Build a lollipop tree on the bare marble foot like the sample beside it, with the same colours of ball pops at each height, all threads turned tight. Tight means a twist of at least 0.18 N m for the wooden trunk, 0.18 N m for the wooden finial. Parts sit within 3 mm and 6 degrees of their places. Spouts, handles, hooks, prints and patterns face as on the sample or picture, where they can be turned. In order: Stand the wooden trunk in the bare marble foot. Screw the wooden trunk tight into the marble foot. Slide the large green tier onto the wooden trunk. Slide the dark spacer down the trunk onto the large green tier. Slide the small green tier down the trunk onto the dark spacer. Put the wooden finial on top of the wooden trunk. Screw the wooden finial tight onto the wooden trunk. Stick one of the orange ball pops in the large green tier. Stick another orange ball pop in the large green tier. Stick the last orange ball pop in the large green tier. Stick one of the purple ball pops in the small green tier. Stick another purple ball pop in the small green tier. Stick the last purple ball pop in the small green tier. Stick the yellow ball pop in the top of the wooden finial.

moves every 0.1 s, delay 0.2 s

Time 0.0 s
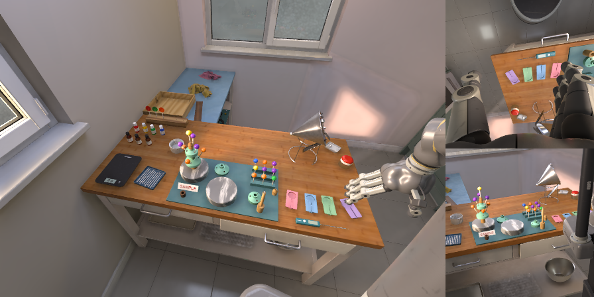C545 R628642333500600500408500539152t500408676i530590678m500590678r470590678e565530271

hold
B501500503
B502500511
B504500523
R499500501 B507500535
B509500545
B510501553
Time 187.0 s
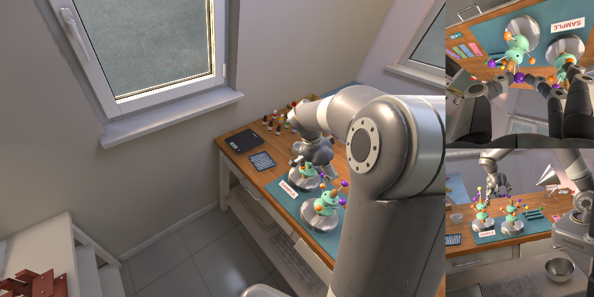C545 R594646365548587492477521595018t500477675i530595677m500519677r470598675e548534286

R501501499
hold
hold
hold
hold
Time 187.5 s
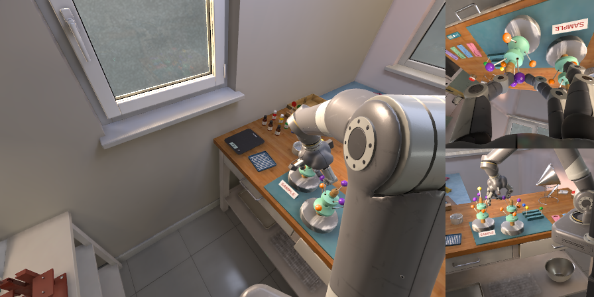C545 R595649365548588493476521595018t500477675i530595677m500519677r470598675e549535287

hold
R501502500
R502505499
R502507499
R502507499
R502505499
R502504499
hold
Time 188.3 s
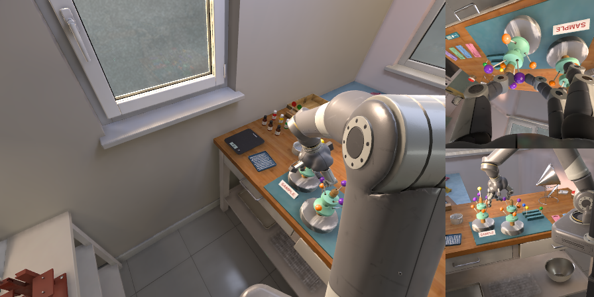C545 R596652364548588493476521595018t500477675i530595677m500519677r470598675e549536289

hold
hold
R501502499t500510497m500485495r500499500
R502505499t500508497m500488496
R503506498t500507498m500490497r500499500
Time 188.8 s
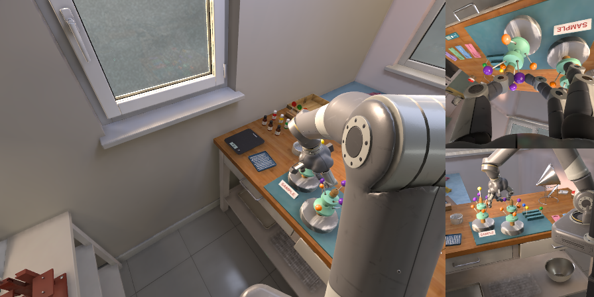C545 R596653364548588493476521595018t500477675i530595677m500519677r470598675e549536289

R503507498t500506498m500491497r500498501
R503506498t500505499m500492498
R501505499500500499500i500501499m500493498r500499500
R497504502497500495500t500505499i500502499r500501499
R494504503495500492500t500504499i500504498m500494498r500503498
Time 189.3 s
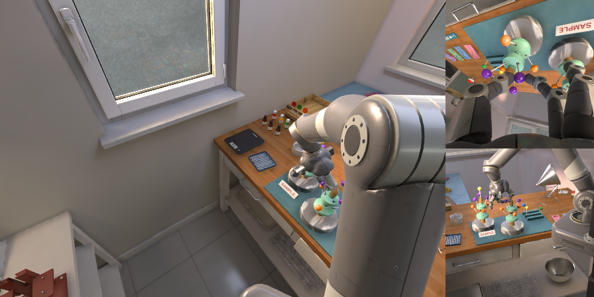C545 R598656363548587493476521595019t500477676i530595677m500520678r470595676e550537290

R495503503496500493500i500505498r500505498
Ri500505498r500505498
Ri500504498m500495498r500505498
Ri500503498r500503498
Rt500503499m500496499
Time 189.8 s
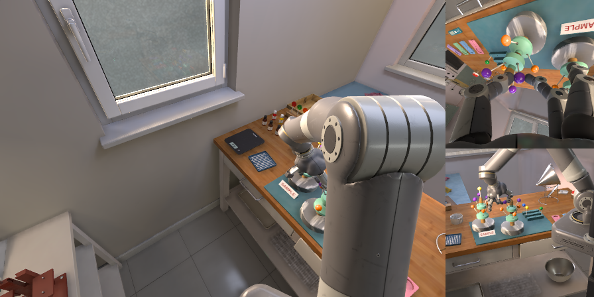C545 R596657364556582488478528594020t500477676i530600674m500520678r470600674e546539295

Rt500501500i500499500m500498500r500499500
Rt500499500i500499501m500501500r500498501
Rt500498500m500502500
R500500500t500496500m500503500r500499501
R499496501501500502500t500495500m500504500
R497490502502500504500t500494500i500511493m500506500r500512493
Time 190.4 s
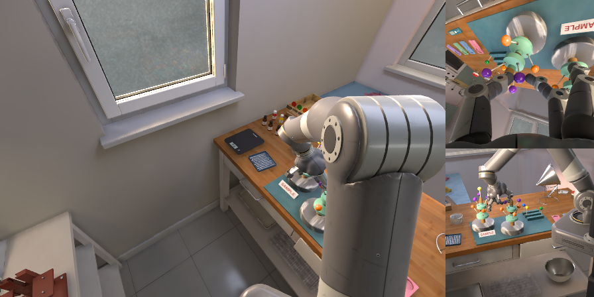C545 R596657364556582488478528594022t500476676i530601673m500521678r470601673e546539295

R497485502503500505500t500497500i500515490r500516490
R498483500504500506500i500516489m500503500r500516489
R505485497504500506500i500514490r500514490
R514487492503501506500t500501500i500510492m500499500r500510492
R526489486503501506500
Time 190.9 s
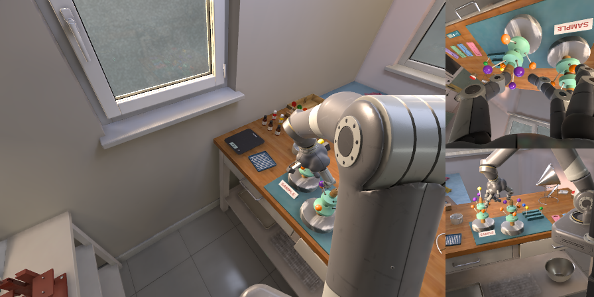C545 R595651365550587492477522595034t500470676i530614665m500527678r470614665e548536289

R536489482504501507500i500502498r500502498
R543492481504502507500i500504496r500503497
R548496483504502507500i500503497r500504496
R548505488504502506500i500505496
R548512493503503504500r500504496
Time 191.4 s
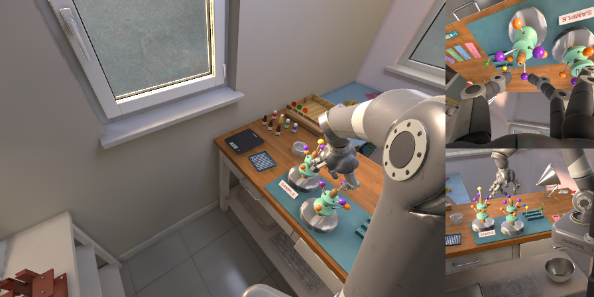C545 R610645358539592498476512596032t500471676i530621660m500527678r470621660e555531279

R546521495503503503500r500503497
R543527495503503503500
R539532492503502504500i500502498
R536535489503502504500r500503497
R534536487503501504500
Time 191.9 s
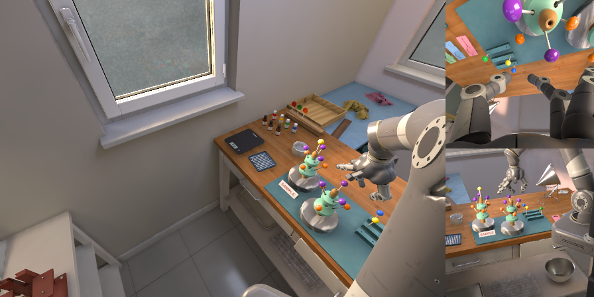C545 R636654353530595502480505598032t500471676i530624658m500527678r470621660e567535283

R530537487504501504500
R526535487504501504500r500503497
R521530488503501504500i500503497
R514525491502500503500r500503497
R508521495501500502500r500503497
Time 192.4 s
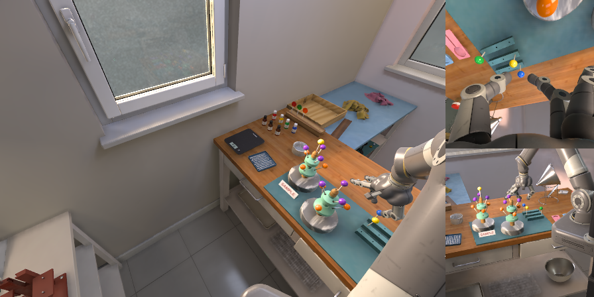C545 R654674346522597506483498599032t500471676i530623659m500527678r470619662e584544288

R504515498r500506494
R501509499
R499504500
hold
hold
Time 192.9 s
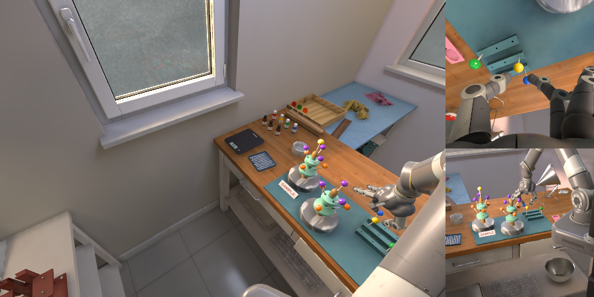C545 R658684343519598507484496599032t500471676i530622659m500527678r470618663e592549289

hold
hold
R500504500
R500509500
R500515500
R500518499t500505500i500502498m500496500
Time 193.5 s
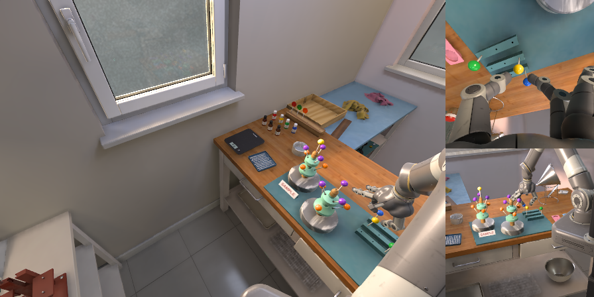C545 R658686343519598508484495599032t500471676i530622659m500527678r470619662e592549290

R500514499t500506500m500495500
R499509500m500495500
R499504500t500506500m500495500
Rt500502500m500499500
Rt500505498i500502498m500492497r500505496
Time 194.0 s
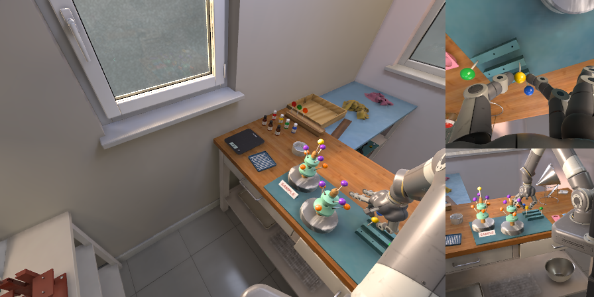C545 R658693343519598507484496599023t500476676i530621660m500522678r470619662e595553293

Rt500509496i500499501m500484494r500501499
Rt500513494i500495504m500479491r500496503
R500499500i500492506m500480492r500492506
R500495500t500513495i500491506m500480492r500493505
R500490500i500492506r500496502
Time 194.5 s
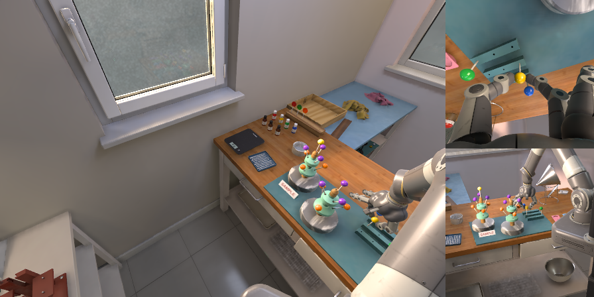C545 R658693343519598508484496599019t500478675i530618663m500521677r470615665e595553293

R500484500t500512496i500492505r500499500
R500479500i500492505
R500481500i500496502
R500488500i500495503r500505497
R500495500i500495503
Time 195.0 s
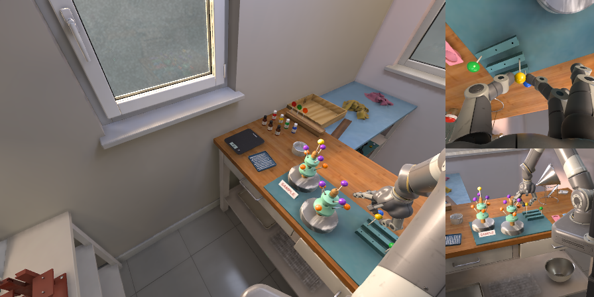C545 R658685343519598508484495599019t500478675i530605672m500521677r470603673e593550290

hold
hold
R496496501
R492490503
R484482506
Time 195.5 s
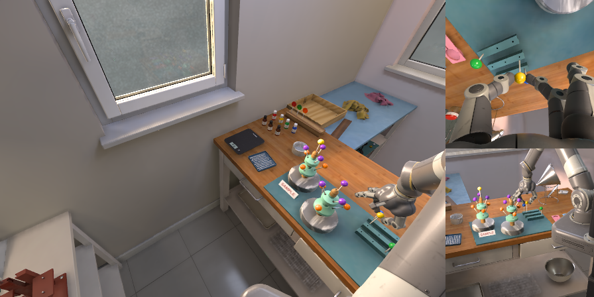C545 R658683343519598508484495599019t500478675i530600675m500521677r470608670e592548289

R477474509
R471466510
R468461510
R467458510
R467458509
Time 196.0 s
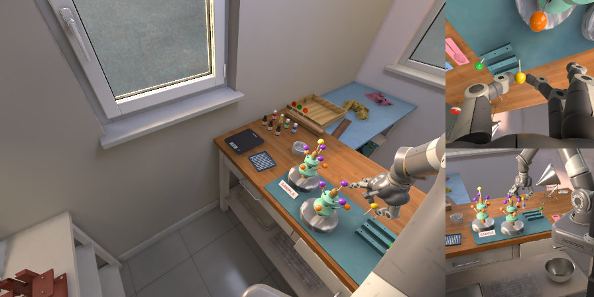C545 R646669347519598508484495599019t500478675i530600675m500521677r470608670e582541285

R467457509499501500500
R467456508
R467457507
R467459506
R469465506499500500500
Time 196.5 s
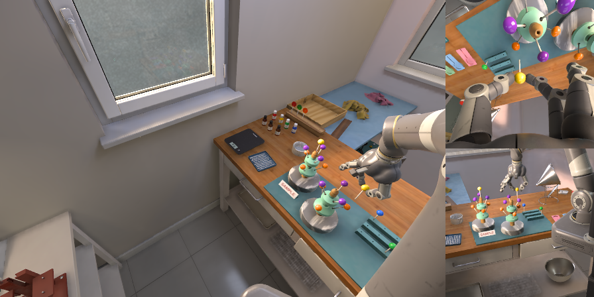C545 R627645352520598507484496599019t500478675i530600675m500521677r470608670e567532275

R471473507
R475482506
R480490505
R488500503
R493509502
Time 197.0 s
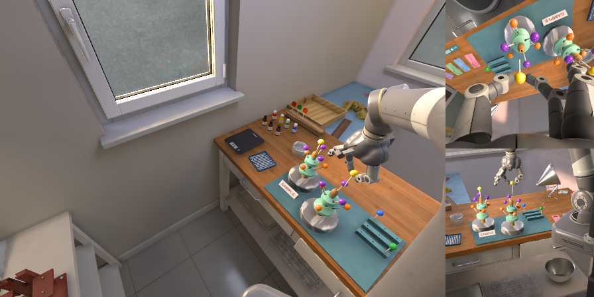C545 R612630355520598507484496599019t500478675i530600675m500521677r470608670e559528267

R497511501
R499509500
R500505500
hold
hold
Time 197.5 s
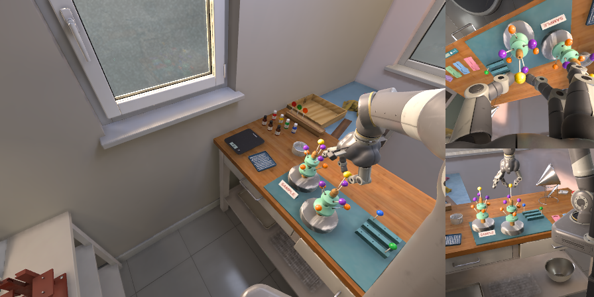C545 R609634356520598506484497599019t500478675i530600675m500521677r470608670e558528268

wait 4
R500503500499500500500
R500505500
R500507500
R500508500
R500506500
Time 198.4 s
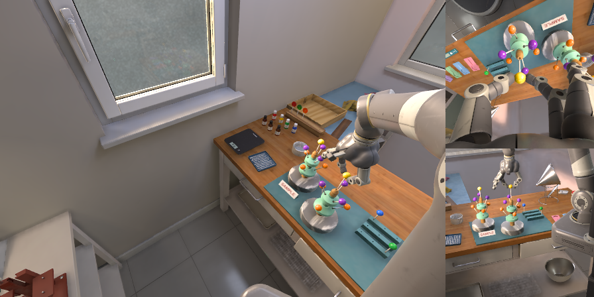C545 R609635356520598506484497599019t500478675i530600675m500521677r470608670e559528269

R500504500
R500502500
hold
hold
hold
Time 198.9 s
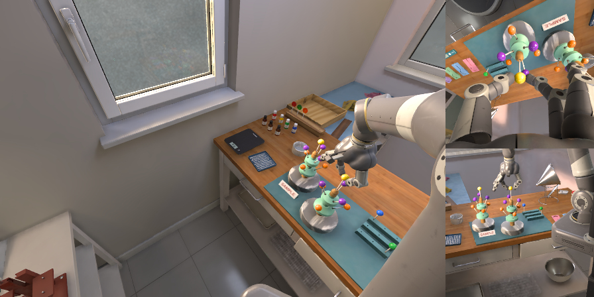C545 R609638357520598506484497599019t500478675i530600675m500521677r470608670e559529270

R500503500
R500505500t500510497m500484494
R500507499t500508498m500487496
R500507499500501500500t500506498m500489496
R500506500t500506498m500490497
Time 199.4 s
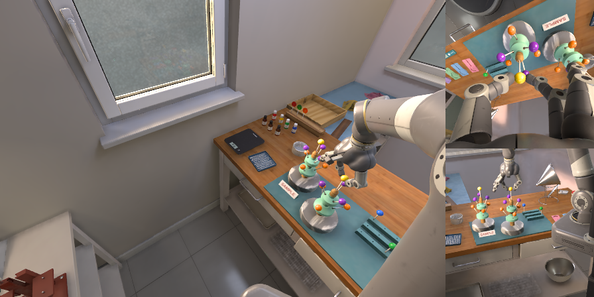C545 R609639357520598506484497599019t500478675i530600675m500521677r470608670e559529271

R500505501t500505498m500491497
R500503500i500500499m500492498
Rt500504499i500501499m500493498r500501499
Rr500502498
Ri500501499r500503498
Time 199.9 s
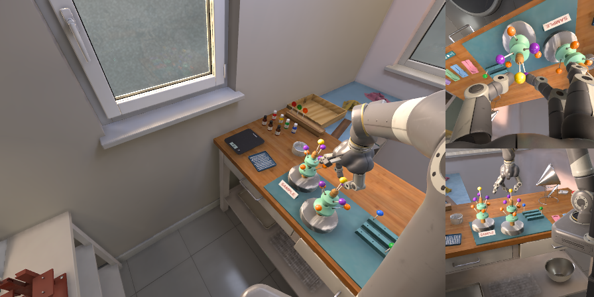C545 R609642356520598506485497599020t500477676i530599675m500521678r470608670e560529272

Rt500503499m500495499r500504497
Rt500501500m500498500r500503498
R500501500499499500500t500499500m500501500r500499500
Rt500498500i500500501m500502500r500498502
R500500500500500500500t500496500m500503500r500497502
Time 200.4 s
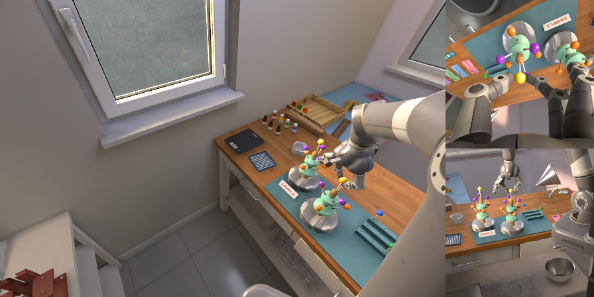C545 R609642356520598505485498599021t500477676i530600674m500521678r470609670e560529272

R500496500t500495500m500504500r500500501
R500490500t500495500i500511493m500504500r500509494
R499483500i500517488r500511492
R495480499i500518488m500502500r500512491
R487482498i500514489r500510492
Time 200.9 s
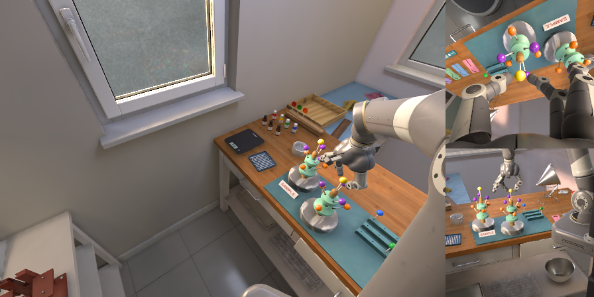C545 R609639356520598505485498599031t500472676i530605672m500526678r470611668e559529271

R479485497t500496500i500509493m500504500r500507494
R472486496t500488500i500504496m500512500r500505495
R469487495t500487500i500505496m500513500
R473488495i500504496r500504496
R479490497r500503497
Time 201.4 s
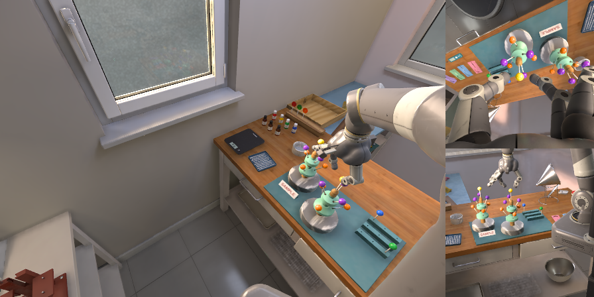C545 R598630355520598506484498599045t500465676i530621660m500533678r470621660e555527264

R485494498i500502498r500503497
R492497499r500503497
R496499499r500503497
Rr500503497
R500500500
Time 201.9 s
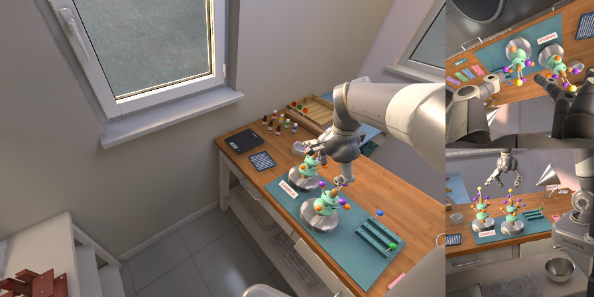C545 R589626353520598505485498599060t500457676i530625656m500541678r470619662e552525259

Rr500503497
Rr500504497
hold
hold
Rr500505496
Rr500505496
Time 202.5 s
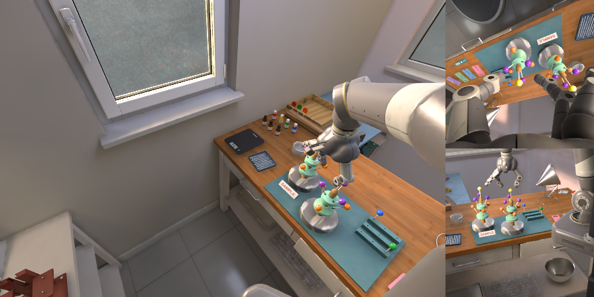C545 R589626353520598505485498599060t500457676i530625656m500541678r470619662e552525259

Rr500504496
hold
Rr500503497
Rr500503497
hold
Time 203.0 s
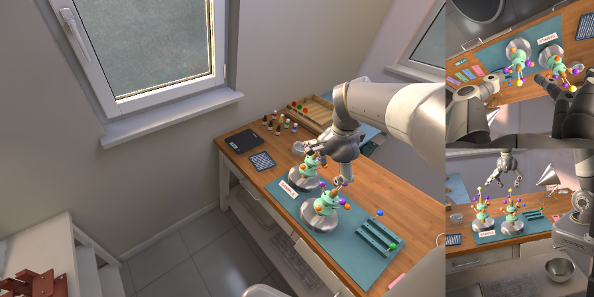C545 R589626353520598505485498599060t500457676i530625656m500541678r470621660e552525259

hold
hold
Rr500503497
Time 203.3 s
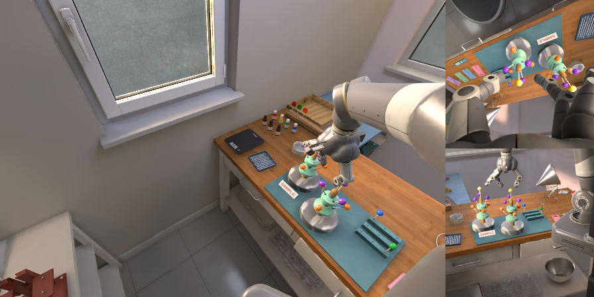C545 R589626353520598505485498599060t500457676i530625656m500541678r470621660e552525259

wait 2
Rr500503497
hold
Rr500503497
Rr500503497
Rr500503497
Rr500503497
hold
Rr500505496
Rr500506495
hold
Rr500505496
Rr500505496
Rr500505496
Rr500503497
done
